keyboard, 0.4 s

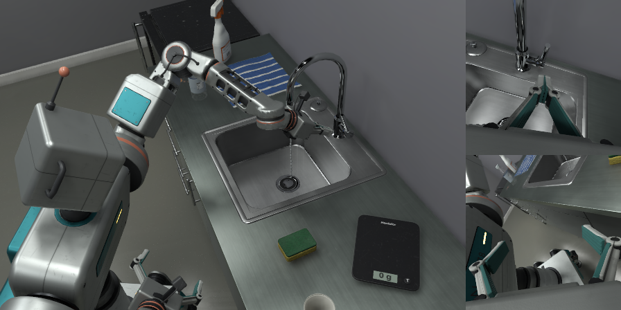R -255 957 595, 6 48 87, 81 49 -32, 144. L 207 970 1082, 70 62 35, 45 0 -89, 0. Camera 1994, -7 69 72, 99 11 0

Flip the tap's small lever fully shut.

L> d3 r3 w7 q2
